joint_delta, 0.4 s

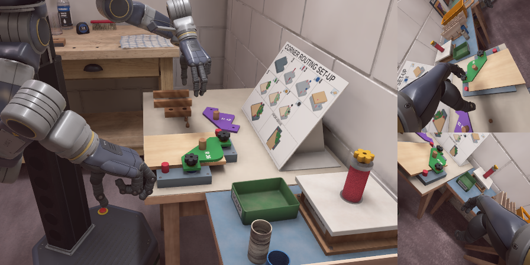R joints 72 45 -38 92 67 -105 -49, 426 -402 151, 0 0 -100, 75 66 0, 56, tips 14 12 124, 24 82 125, 6 83 125, -10 40 66, -22 39 59. L joints 47 66 -73 123 62 -82 22, 402 77 193, 0 0 -100, -72 69 0, 80, tips 15 1 124, 24 -94 125, 7 -95 125, -10 -40 66, -21 -39 59. Torso joints 572. Base. Camera 707 -834 572, -26 83 -49, 95 30 2

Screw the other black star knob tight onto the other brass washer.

done
